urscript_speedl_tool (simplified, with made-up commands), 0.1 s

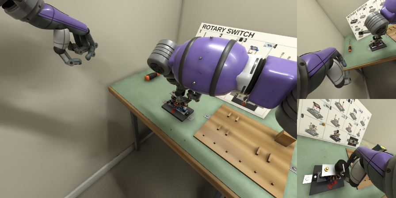R 149 329 352, 5 100 1, 98 -5 18, 0, tips 16 36 106, 19 57 108, 6 45 63, -10 43 56. L -179 159 326, 0 100 0, -49 0 -87, 7, tips 18 -31 107, 18 -63 108, 6 -43 74, -10 -40 66. Base. Head 25 42. Camera 394, 0 67 74, 100 0 0

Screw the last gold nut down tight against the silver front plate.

right: speedl(in_tool([0.000, 0.000, 0.000, 0.00, 0.00, 0.00]), a=5)
right: rq_move(251)
right: set_thumb([0.001, -0.012, 0.001])
right: set_index([0.000, 0.000, 0.000])
right: set_middle([0.000, 0.000, 0.000])
right: set_ring([0.000, 0.000, 0.000])
left: speedl(in_tool([0.000, 0.000, 0.000, 0.00, 0.00, 0.00]), a=5)
left: rq_move(237)
left: set_thumb([0.000, 0.000, 0.000])
left: set_index([0.000, 0.000, 0.000])
left: set_middle([0.000, 0.000, 0.000])
left: set_ring([0.000, 0.000, 0.000])
set_base([0.000, 0.000, 0.00])
set_head([0.00, 0.00])
